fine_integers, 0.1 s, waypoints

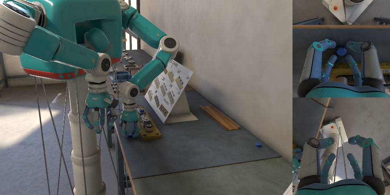R 294 -239 201, -1 0 -100, -90 -43 1, 44, tips 0 -29 123, 29 0 123, 0 29 123, -29 0 123. L 222 63 15, -1 0 -100, -100 7 1, 36, tips 0 25 123, 24 0 123, 0 -24 123, -25 0 123. Base. Camera 813 -889 597, -44 83 -34, 88 47 -1
29370,-23878,20138,26461,-16775,-74,4445,0,-2883,12291,2898,0,12267,0,2902,12294,-2892,0,12268,22175,6312,1506,21325,-22913,-124,3556,0,2461,12319,2442,0,12344,0,-2435,12350,-2464,0,12300,0,0,0

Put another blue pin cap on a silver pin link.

29348,-23856,20103,26461,-16775,-71,4448,0,-2890,12290,2838,0,12258,0,2863,12286,-2812,0,12263,22130,6279,1220,21320,-22923,-111,3668,0,2381,12319,2408,0,12338,0,-2447,12346,-2388,0,12291,60,1,-6
